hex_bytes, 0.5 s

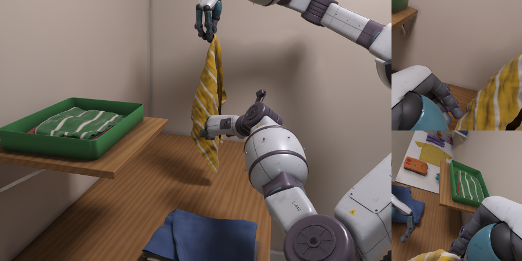R 52 83 1281, 5 100 7, -61 8 -79, 0, tips 21 44 155, 30 64 155, 6 64 155. L 103 400 1115, 7 59 81, 100 -1 -8, 35, tips 21 -30 153, 30 -86 155, 6 -86 155. Base. Camera 669, 1 33 94, 100 -4 0

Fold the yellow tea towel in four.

8078028058027EF73CFFF8008008008008008008008008008077ED7FA7D880C824B39800800800800800800800800800800800800
